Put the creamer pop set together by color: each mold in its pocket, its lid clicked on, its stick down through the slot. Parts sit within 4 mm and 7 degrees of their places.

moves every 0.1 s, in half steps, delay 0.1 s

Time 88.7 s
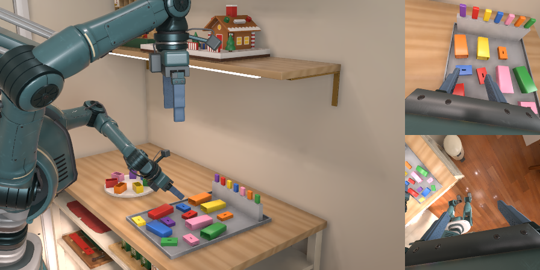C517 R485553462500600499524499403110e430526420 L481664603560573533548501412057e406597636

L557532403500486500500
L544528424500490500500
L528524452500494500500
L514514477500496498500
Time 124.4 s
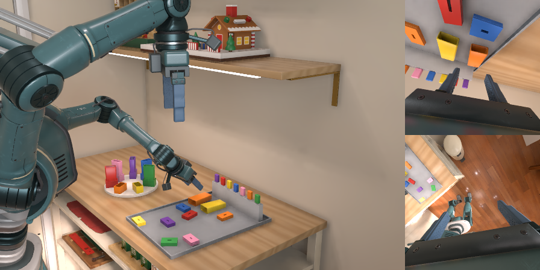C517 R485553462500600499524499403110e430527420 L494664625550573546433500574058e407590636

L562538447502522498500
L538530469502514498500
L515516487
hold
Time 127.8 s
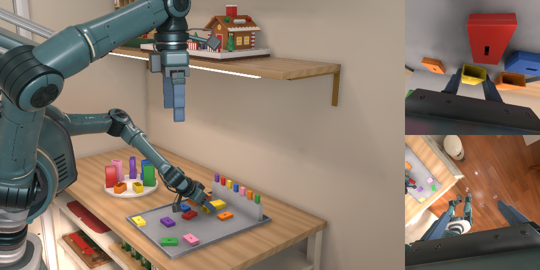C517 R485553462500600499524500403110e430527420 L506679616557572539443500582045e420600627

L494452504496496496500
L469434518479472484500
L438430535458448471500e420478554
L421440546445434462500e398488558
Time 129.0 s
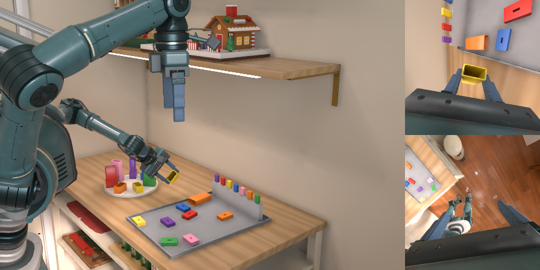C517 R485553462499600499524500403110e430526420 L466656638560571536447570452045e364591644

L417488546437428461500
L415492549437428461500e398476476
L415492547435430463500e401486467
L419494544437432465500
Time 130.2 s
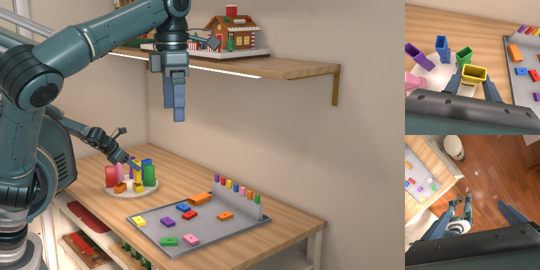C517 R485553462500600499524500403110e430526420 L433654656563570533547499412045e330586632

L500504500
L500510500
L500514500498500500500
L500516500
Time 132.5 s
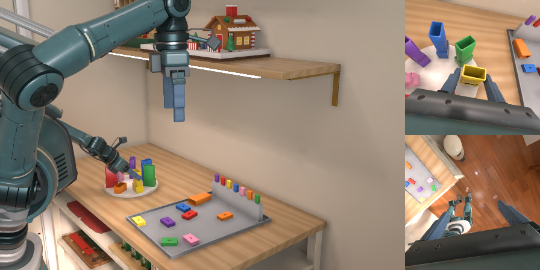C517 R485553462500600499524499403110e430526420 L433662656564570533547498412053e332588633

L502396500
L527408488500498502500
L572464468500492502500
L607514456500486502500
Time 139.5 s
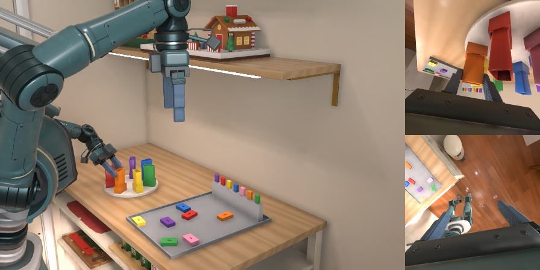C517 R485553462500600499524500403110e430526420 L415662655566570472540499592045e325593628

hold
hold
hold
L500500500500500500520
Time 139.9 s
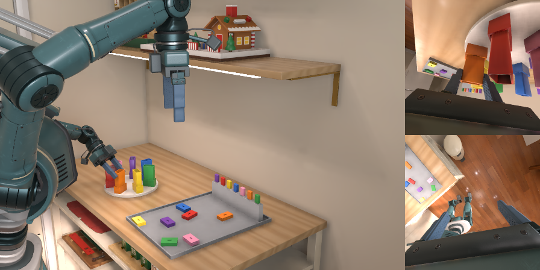C517 R485553462500600499524500403110e430527420 L415662655566570472540499592045e325593628

hold
hold
hold
L500496500
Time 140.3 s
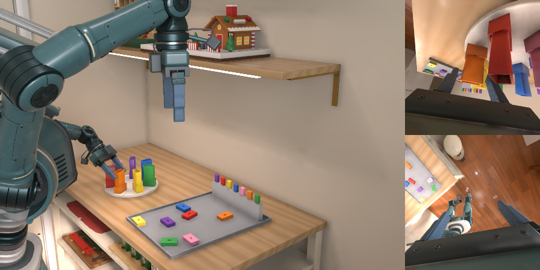C517 R485553462500600499524500403110e430527420 L415662655566570472540499592065e325593628

L500474500
L504450496502504500500
L518434479514514501500
L537432457530530502500e496476498
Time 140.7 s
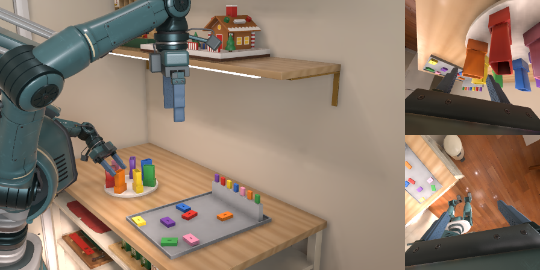C517 R485553462500600499524499403110e430527420 L416655654565571472542498591065e323590627

L557462431546548504500e519482515
L574500412557564508500e549484534
L581526404557572510500e576488550
L579536404555574510500e596498555
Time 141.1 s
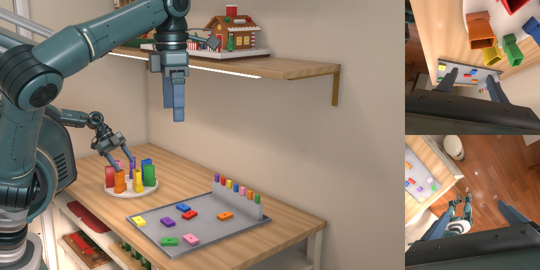C517 R484553462500600499524499403110e430526420 L426649641554581476568475570065e328587631

L575540406551576512500e614508553
L573542408547580514500
L575544408541580515500
L575544408537582517500
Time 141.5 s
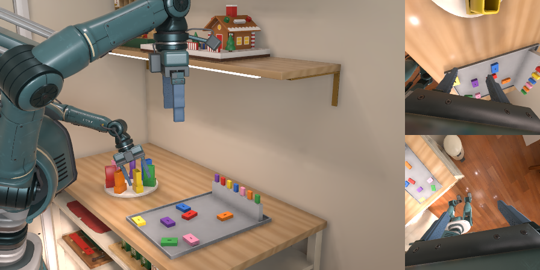C517 R485553462500600499524499403110e430526420 L444658619532594485595468503065e360589644

L571548408532582520500
L571548408528582520500
L567550411522580520500e668524461
L562550417518574521500e650518448
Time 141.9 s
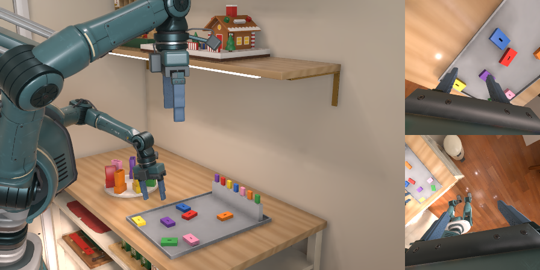C517 R485553462500600499524499403110e430526420 L458667603515599493585484449065e387594643

L546542440511554515500
L527530464507534510500
L513516483502516504500
hold
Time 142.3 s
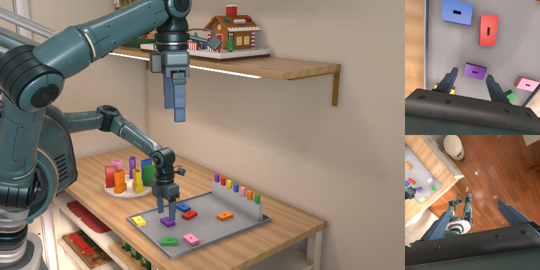C517 R485553462500600499524499403110e430526420 L468676589500600500556500417065e412598633

hold
hold
L500510500
L500522500
L498526500
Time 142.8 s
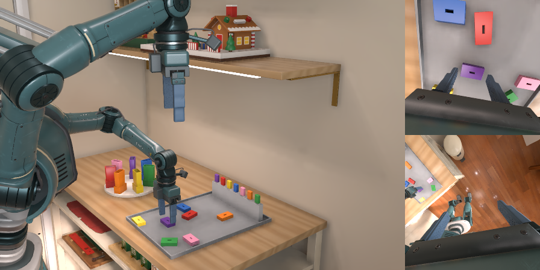C517 R485553462500600499524500403110e430526420 L468677589501600500556500417065e412599633

L500522500500498500500
L500512500
hold
hold
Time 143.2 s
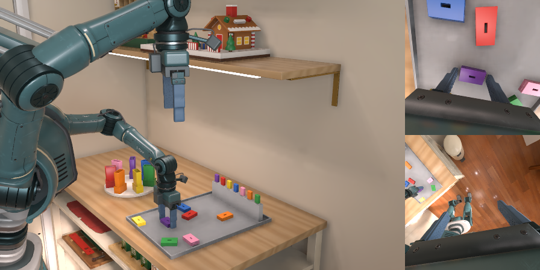C517 R485553462500600499524500403110e430526420 L468682589500600500557500418065e412601632

L500500502500500500460
L500500502500500500460
L500500500500500500460
L500500500500500500460
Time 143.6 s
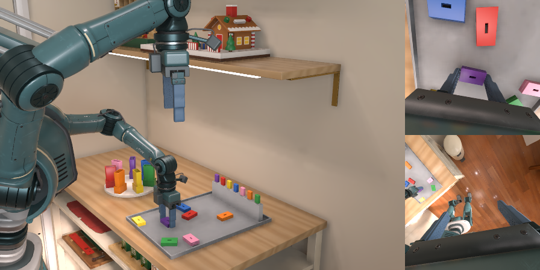C517 R485553462500600499524500403110e430526420 L468682589501600500557500418053e412601632

L500500500500500500490
L500500500500500500490
L500500500500500500490
hold
L500496500
L500476500
L498454506500502500500
L485436535500506500500
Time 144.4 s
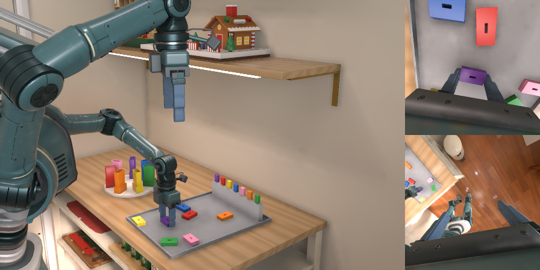C517 R485553462500600499524500403110e430526420 L468678589501600500557500418052e411599633

L469428569500510498500
L459436593502514498500
L454450604502516498500
L450460608502516498500
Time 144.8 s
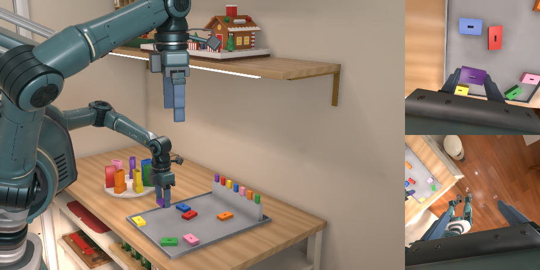C517 R485553462500600499524500403110e430526420 L461665604502600501550500413052e394592641

L450464610504516498500
L450468610504518498500
L450470612504518498500
L451474614504518498500
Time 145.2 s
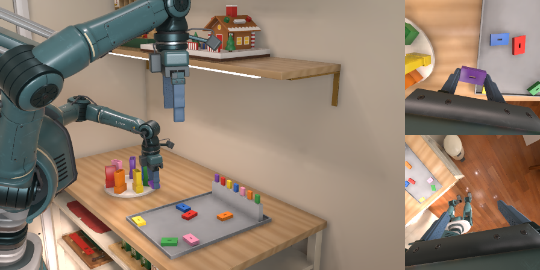C517 R485553462500600499524500403110e430526420 L452658624504600502540500408052e379590644

L451476614504518498500
L450478612504518498500
L450480612504518498500
L450484612504518498500
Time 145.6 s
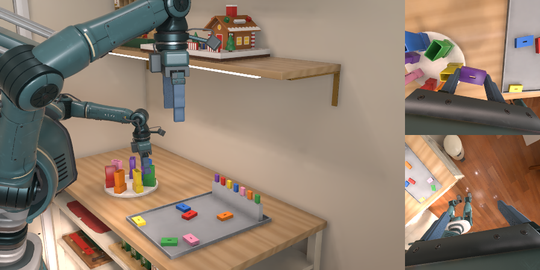C517 R485553462500600499524500403110e430526420 L440653651507600504527502404052e361589644

L450486612504518496500
L451490614506518496500
L450494612506518498500
L452502608506518498500
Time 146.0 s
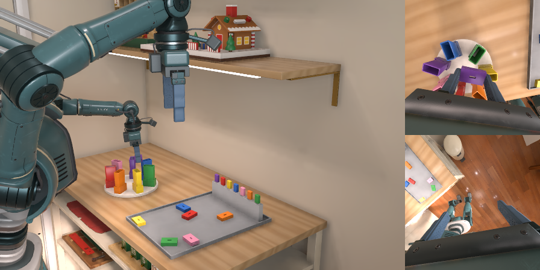C517 R485553462500600499524500403110e430526420 L430650675511599505514504401052e355588643

L455510600506516498500
L467520573504512500500
L481524540502508500500
L493518517
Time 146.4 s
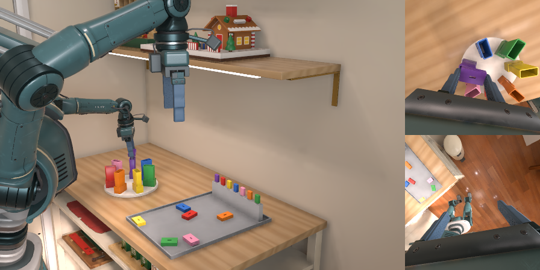C517 R485553462500600499524500403110e430526420 L422653693512599507504506400052e357588643

hold
hold
hold
hold
hold
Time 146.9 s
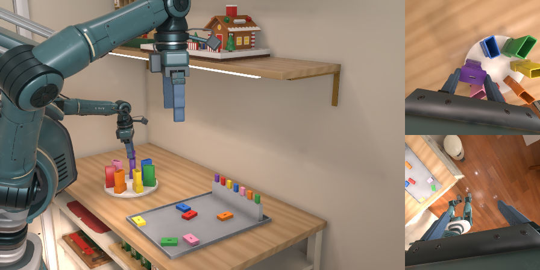C517 R485553462500600499524500403110e430526420 L421654694513599507503507400052e357588643

L502500498
hold
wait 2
L500506500
L500512500
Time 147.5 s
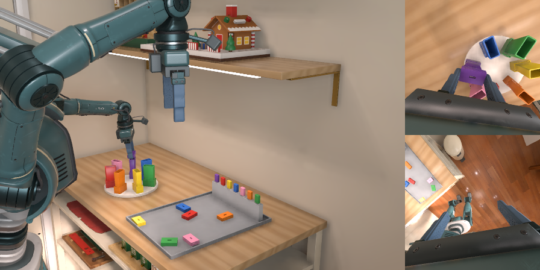C517 R485553462500600499524500403110e430526420 L421655694513599507503507400052e357588643

L500512500
L500510500
hold
hold
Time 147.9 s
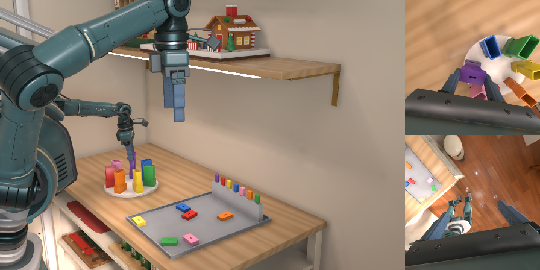C517 R485553462500600499524499403110e430526420 L421657694512599507503507400052e357589643

L502500504
L506500506
L506502504498500502500
L502504502496500506500
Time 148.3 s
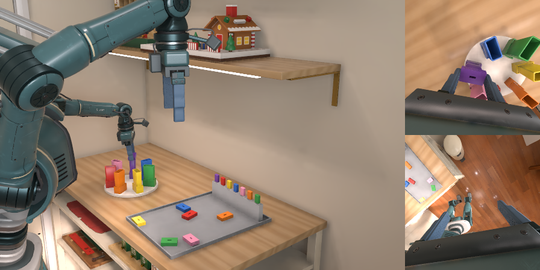C517 R485553462500600499524499403110e430526420 L422657694512599507503506400052e359589643

L500506500493500513500
L498508498491500517500
L498514496493500515500
L498520498497500508500
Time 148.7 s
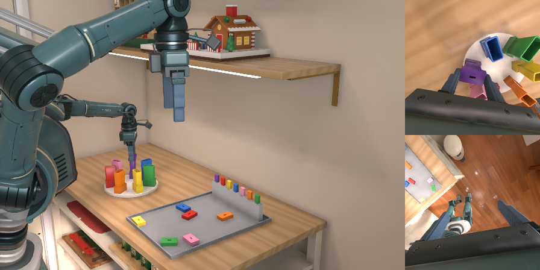C517 R485553462500600499524499403110e430526420 L422659694502600502503501400052e366590644

L498528498
L500538500
L500538498498500502500
L500536500
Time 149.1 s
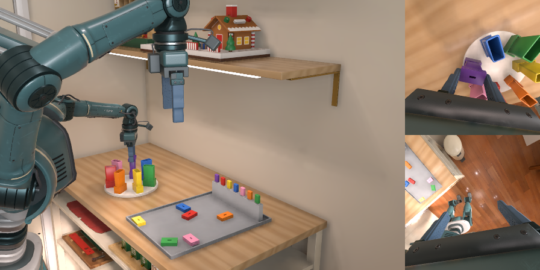C517 R484553461500600500524500403110e430526419 L422659694502600502503502400052e367591644

L500522500
L500508498
L500506498
hold
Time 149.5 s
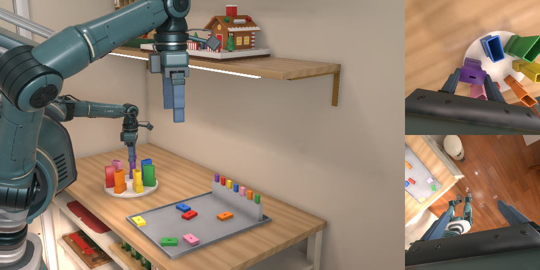C517 R485553462500600499524499403110e430526420 L422659694501600501503501400052e367591644

hold
hold
L500502500500500500500
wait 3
L500500500
hold
hold
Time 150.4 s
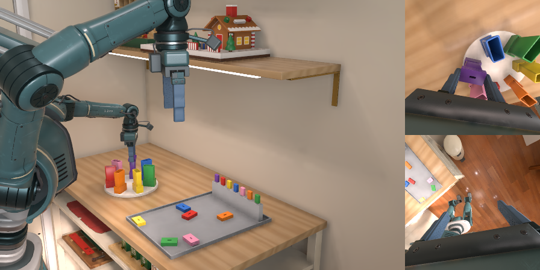C517 R485553462500600499524499403110e430526420 L422659694501600501503501400052e366590644

hold
L500500500500500500512
hold
hold
hold
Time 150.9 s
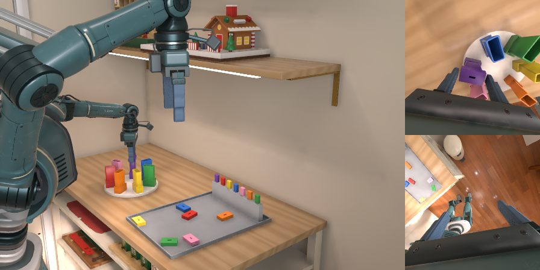C517 R485553462500600499524500403110e430526420 L422659694501600501503501400064e366590644

hold
L500486500
L500464498498500500500
L520454472498508500500
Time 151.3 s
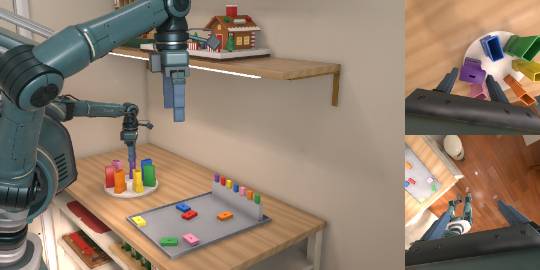C517 R485553462500600499524499403110e430526420 L422656694501600501503501400064e366590644

L551458434500522500500
L575476404500532500500
L582496393500534500500
L584514391498536502500
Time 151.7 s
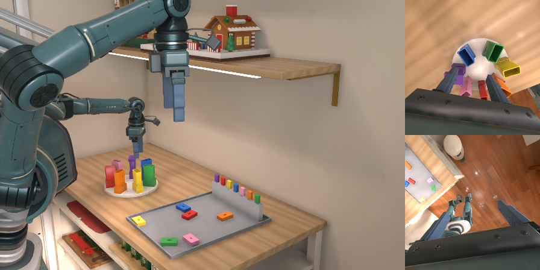C517 R485553462500600499524500403110e430526420 L435650677501600501484501401064e367589644

L584522393498536502500
L582526393498536500500
L580528394500534498500
L580532394500534498500e570506495
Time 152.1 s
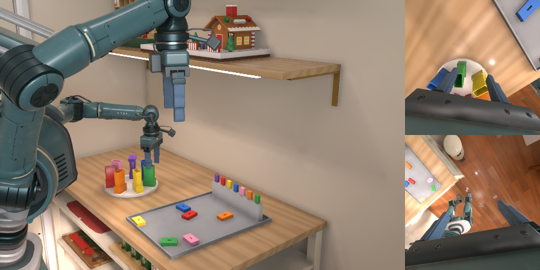C517 R485553462500600499524499403110e430526420 L452655654501600501459501409064e378592644

L580538396500536500500e579508488
L578540398500536500500
L576546398498534500500
L573552402498532500500
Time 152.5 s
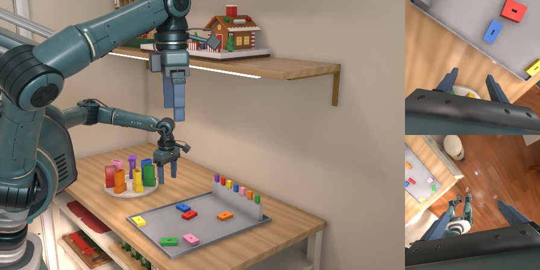C517 R485553462500600499524499403110e430526420 L469664633500600501437501422064e395595641

L569558410500530500500
L553556430500524498500
L531548458500514498500
L513530483500506498500
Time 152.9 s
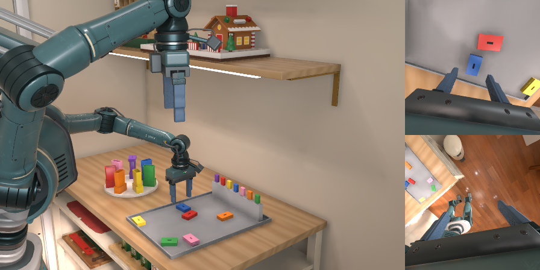C517 R485553462500600499524500403110e430526420 L480675618501600501425501434064e409601634

L504514496
hold
hold
hold
hold
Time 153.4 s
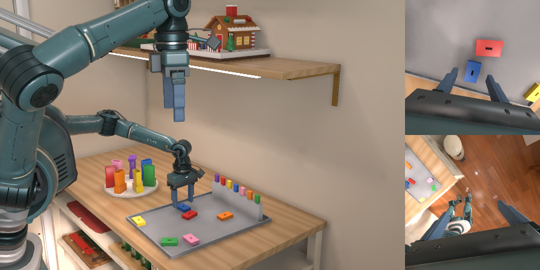C517 R485553462500600499524500403110e430526420 L481677617501600500424501435064e410602633

hold
L500498500
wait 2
L500502502500500500480
L500510502
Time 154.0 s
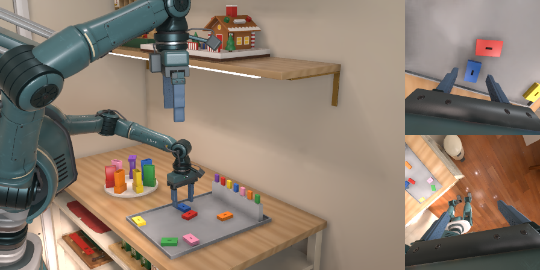C517 R485553462500600499524500403110e430526420 L481676617501600500424501435064e410602634

L500520500
L500524498
L500522500500500502500
L500514500
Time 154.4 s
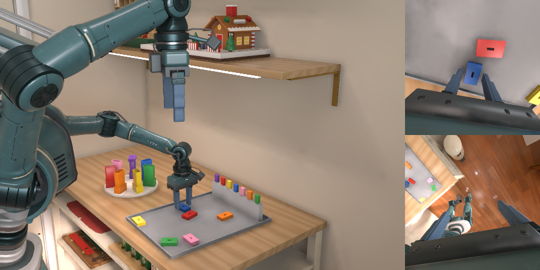C517 R485553462500600499524500403110e430526420 L481680617501600500424501435044e410604633

hold
hold
hold
L500500500500500500460
L500500500500500500460
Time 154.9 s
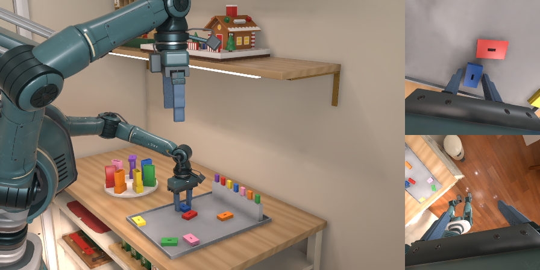C517 R485553462500600499524500403110e430526420 L481681617500600500424500435044e411604632

L500500500500500500460
L500500500500500500465
hold
hold
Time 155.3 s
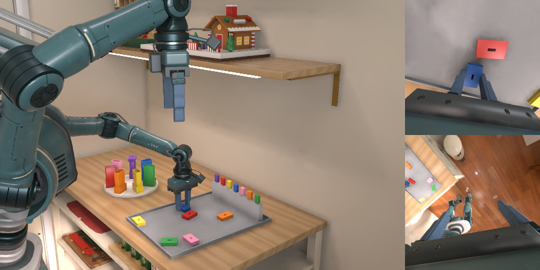C517 R485553462500600499524500403110e430526420 L481681617500600500424500435031e411604632

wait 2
L500486500
L498464502500498500500
L486444525500484500500
L463438561502460500500
L445438592504442500500
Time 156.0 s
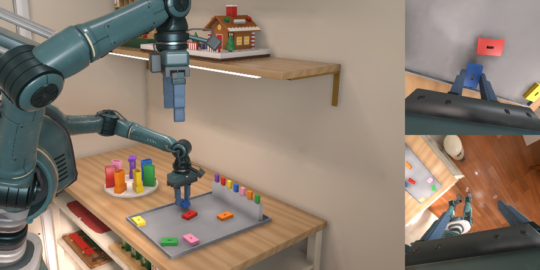C517 R485553462500600499524500403110e430526420 L480675619500600501427501432031e409601634

L436444603506434500500
L434450605506432500500
L434454605508432499500
L436456607508432499500
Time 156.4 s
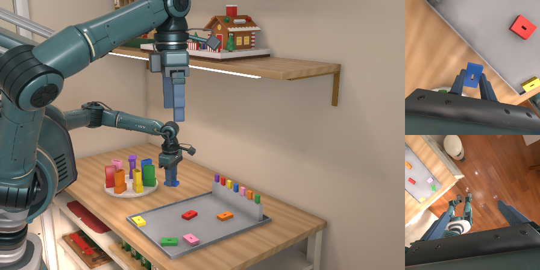C517 R485553462500600499524500403110e430526420 L465662642500600504470504405031e389594642

L434460609508432497500
L434464609508432497500
L434468609508432495500
L434474607508432495500
